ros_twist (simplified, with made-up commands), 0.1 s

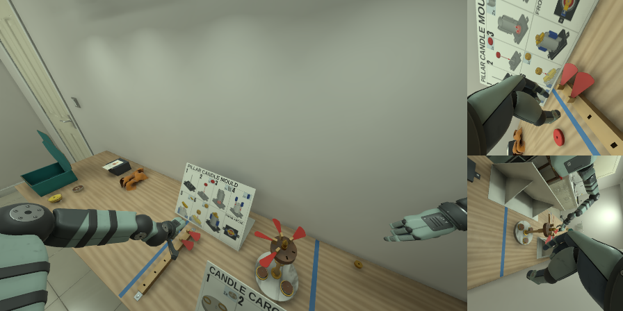R 442 -436 321, 35 11 -93, -28 96 1, 33, tips 13 7 104, 13 71 105, 5 36 62, -9 34 55. L 535 287 101, 15 33 -93, -92 40 -1, 20, tips 13 -17 104, 13 -62 106, 6 -36 62, -8 -34 56. Base. Camera 144 6 747, 86 7 -51, 8 -100 0

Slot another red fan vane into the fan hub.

right_twist: {linear: {x: 0.000, y: 0.000, z: 0.000}, angular: {x: 0.00, y: 0.00, z: 0.00}}
right_gripper: {position: 0.034}
right_thumb: {thumb_x: 0.000, thumb_y: 0.000, thumb_z: 0.000}
right_index: {index_x: 0.000, index_y: 0.000, index_z: 0.000}
right_middle: {middle_x: 0.000, middle_y: 0.000, middle_z: 0.000}
right_ring: {ring_x: 0.000, ring_y: 0.000, ring_z: 0.000}
left_twist: {linear: {x: 0.010, y: -0.003, z: -0.038}, angular: {x: 0.00, y: 0.00, z: 0.00}}
left_gripper: {position: 0.019}
left_thumb: {thumb_x: -0.001, thumb_y: -0.021, thumb_z: 0.000}
left_index: {index_x: 0.000, index_y: 0.025, index_z: 0.000}
left_middle: {middle_x: 0.000, middle_y: 0.000, middle_z: 0.000}
left_ring: {ring_x: 0.000, ring_y: 0.000, ring_z: 0.000}
cmd_vel: {linear: {x: 0.000, y: 0.000}, angular: {z: 0.00}}
